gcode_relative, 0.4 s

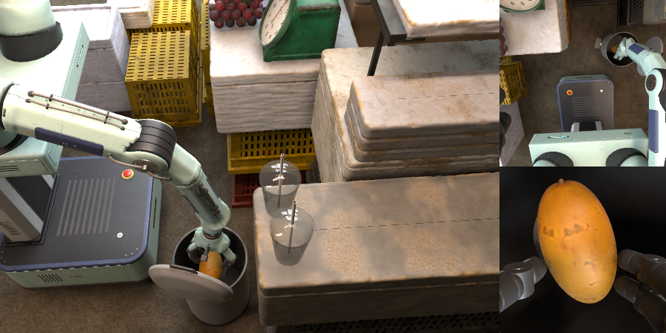R 507 -274 309, -11 -8 -99, -92 39 7, 72, tips 0 -49 176, 15 45 178, -15 46 178. L 532 1 1267, 0 0 -100, 0 -100 0, 152, tips 0 92 177, 15 -91 178, -15 -91 178. Camera 632 -864 1649, 2 58 -81, 100 -6 -2

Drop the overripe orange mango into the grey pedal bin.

T1 G91 G1 X0.2 Y-0.4 Z26.6 A0.0 B0.0 C0.0 S85.7
T1 M100 (thumb) 0.0 -7.5 0.0
T1 M100 (index) 0.0 10.3 0.1
T1 M100 (middle) 0.0 8.1 0.1
